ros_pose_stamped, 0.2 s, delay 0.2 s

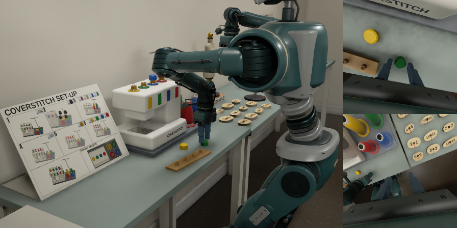R 361 -323 299, 1 0 -100, -18 -98 0, 46. L 344 -56 31, -1 1 -100, 0 -100 -1, 41. Base. Camera -335 1295 599, 50 -81 -30, -85 -53 0
right_pose: {position: {x: 0.3608, y: -0.3227, z: 0.2994}, orientation: {x: -0.996, y: 0.089, z: -0.006, w: 0.001}}
right_gripper: {position: 0.0457}
left_pose: {position: {x: 0.3438, y: -0.0563, z: 0.0306}, orientation: {x: -1.000, y: 0.000, z: 0.003, w: 0.005}}
left_gripper: {position: 0.0410}
base: {forward: 0.0000, left: 0.0000, turn_left: 0.000}

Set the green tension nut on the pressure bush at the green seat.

left_pose: {position: {x: 0.3437, y: -0.0572, z: 0.0153}, orientation: {x: -1.000, y: 0.000, z: 0.003, w: 0.005}}
base: {forward: 0.0000, left: 0.0001, turn_left: 0.000}
